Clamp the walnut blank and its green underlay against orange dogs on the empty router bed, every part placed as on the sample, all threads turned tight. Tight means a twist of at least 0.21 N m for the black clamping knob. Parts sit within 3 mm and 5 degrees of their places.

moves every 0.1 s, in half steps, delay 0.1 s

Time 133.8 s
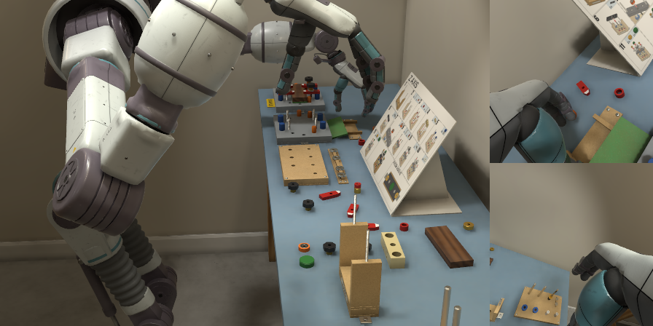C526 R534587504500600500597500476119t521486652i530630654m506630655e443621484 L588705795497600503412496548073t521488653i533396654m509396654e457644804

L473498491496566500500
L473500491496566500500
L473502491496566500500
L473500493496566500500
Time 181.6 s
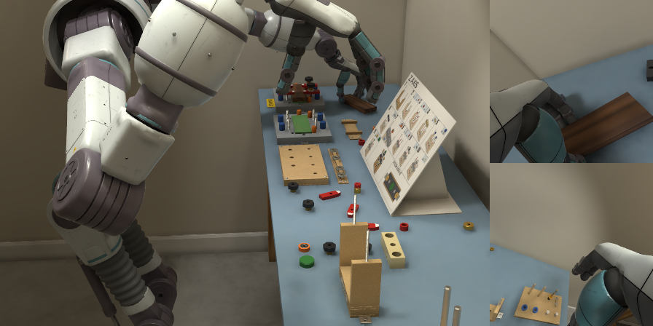C526 R534587504500600500597500476119t521486652i530630654m506630655e443621484 L596716857500600500415500448051t521478653i534408654m509407654e473622807

L500508500
L500506500
L498510500
L500510500
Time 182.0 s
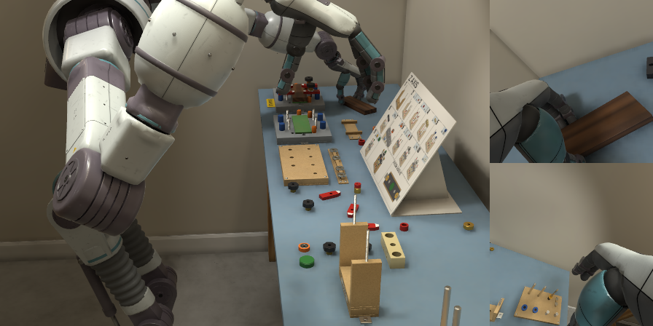C526 R534587504500600500597500476119t521486652i530630654m506630655e443621484 L596718857500600500415500448051t521478653i534408654m509407654e474622807

L500500500
hold
hold
hold
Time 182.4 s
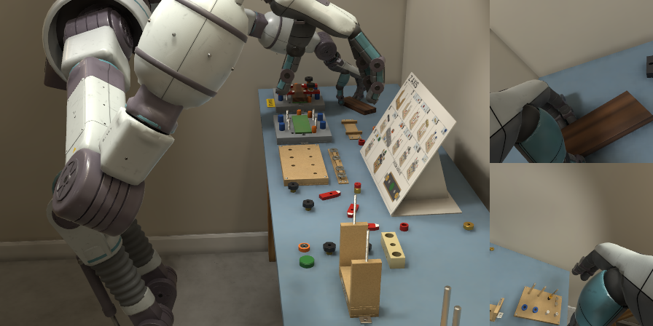C526 R534587504500600500597500476119t521486652i530630654m506630655e443621484 L596718857500600500415500448051t521478653i534408654m509407654e474622807

R500500500
hold
Lt501477496m500511498
Lt500489499i499505499m500505499
Lt500501500i500500501m499500500
Li500499500m500499500
hold
Lt501500500i500499500m500499500
Lt500501500i500498500m500498500
Lt500505500i500494500m500495500
Lt500508500i500491500m500492500
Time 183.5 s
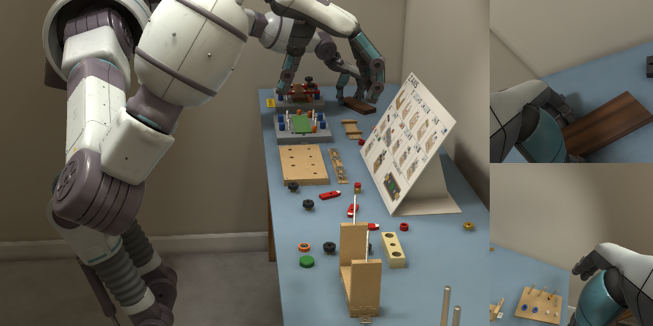C526 R534587504500600500597500476119t521486652i530630654m506630655e443621484 L596718857500600500415500448057t521481653i533405655m509404654e474622807

Li500492500m500493500
hold
hold
hold
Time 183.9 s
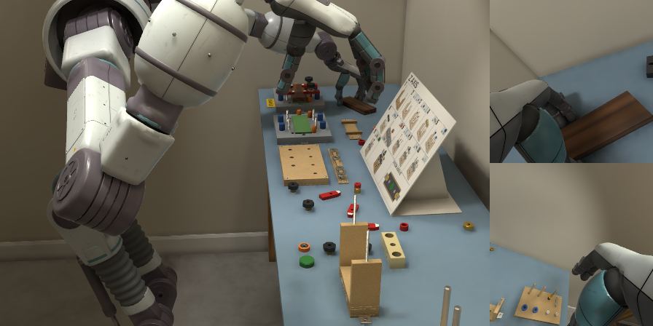C526 R534587504500600500597500476119t521486652i530630654m506630655e443621484 L596718857500600500415500448072t521488653i534396655m509396654e474622807

hold
L500498500
L502490500
L502478500
L505466492
L508462485
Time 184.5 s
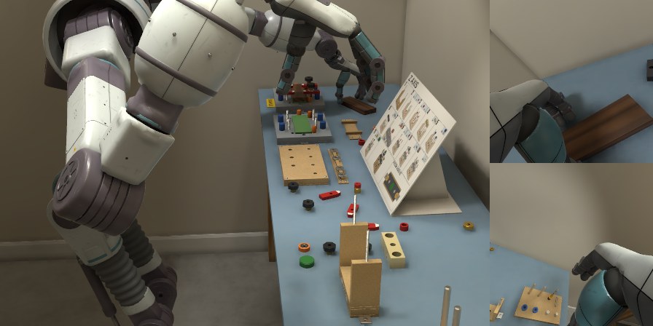C526 R534587504500600500597500476119t521486652i530630654m506630655e443621484 L597714856500600500415500448072t521488653i534396655m509396654e473620808

L517464473500502500500
L526468460500504500500
L528478457500504500500
L522488464
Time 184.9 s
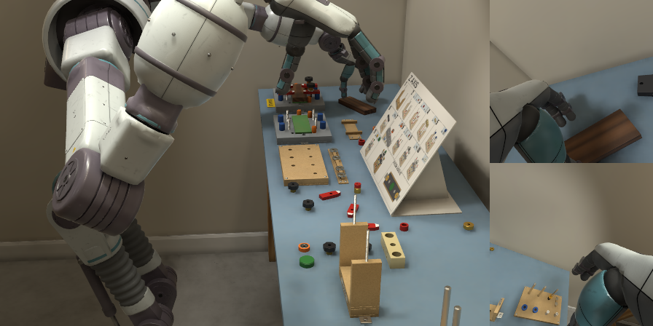C526 R534587504500600500597500476119t521486652i530630654m506630655e443621484 L601708849500600500414500449072t521489653i534396655m509396654e473617808

L514498479500502500500
L507498491
hold
hold
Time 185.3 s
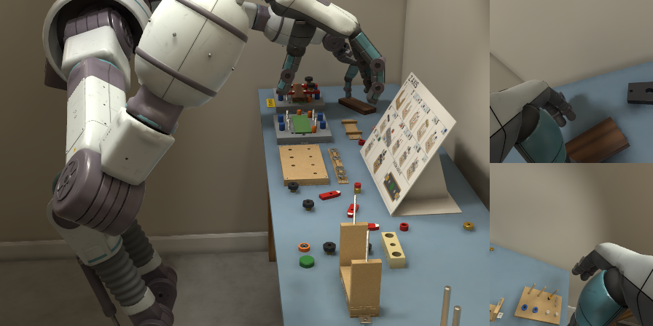C526 R534587504500600500597500476119t521486652i530630654m506630655e443621484 L603707847500600500413500450072t521489653i534396655m509396654e474617808

L500502500
L498516498
L498530496
L498540498
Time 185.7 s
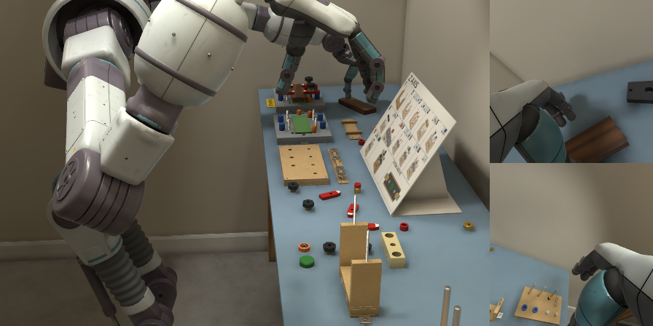C526 R534587504500600500597500476119t521486652i530630654m506630655e443621484 L603710846500600500413500450072t521489653i534396655m509396654e475619807

L500542500
L500536500
L500524500
L500512502e506500497
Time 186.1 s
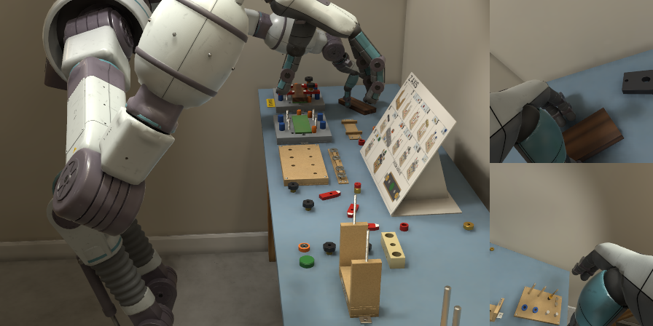C526 R534587504500600500597500476119t521486652i530630654m506630655e443621484 L603717846500600500413500450072t521489653i534396655m509396654e477622805

L500508500
hold
hold
hold
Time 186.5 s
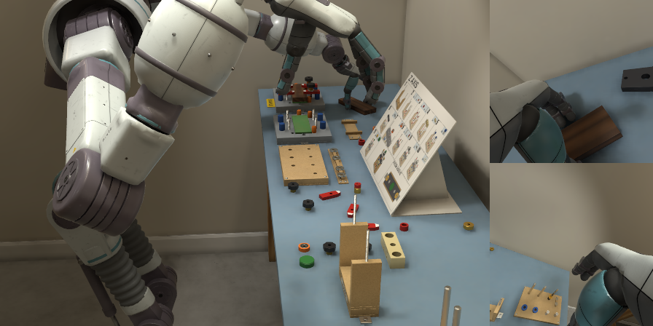C526 R534587504500600500597500476119t521486652i530630654m506630655e443621484 L603718846500600500413500450072t521488653i534396655m509396654e477622805

Lt500496500i500502500m500502500
Lt500493500i500505500m500505500
Lt500493500m500505500
Lt500495500i500505500m500505500
Lt500496500i500505500m500505500
Lt500502500i500505500m500505500
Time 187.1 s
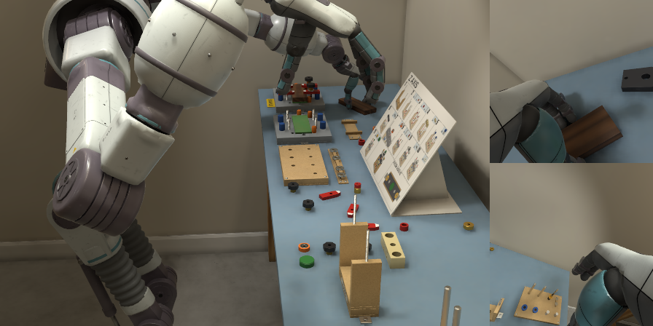C526 R534587504500600500597500476119t521486652i530630654m506630655e443621484 L603718846500600500413500450059t521481653i533402655m509402655e477622805

Li500505500m500505500
Li500505500m500505500
Li500505500m500505500
Li500505500m500505500
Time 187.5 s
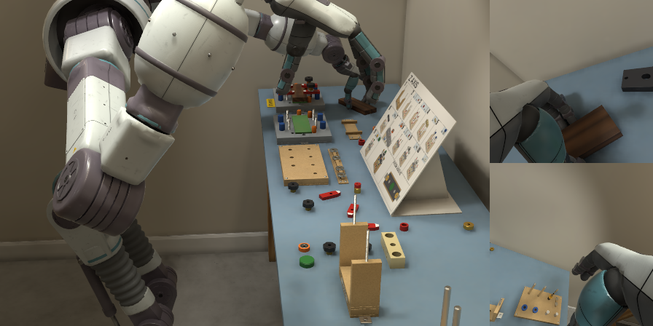C526 R534587504500600500597500476119t521486652i530630654m506630655e443621484 L603718846500600500413500450055t521484653i533408655m509408655e477622805

Li500505500m501500500
Lt501490499i500503499m500503499
Lt501480498i499506499m500507498
Lt502473496i499510498m499511497
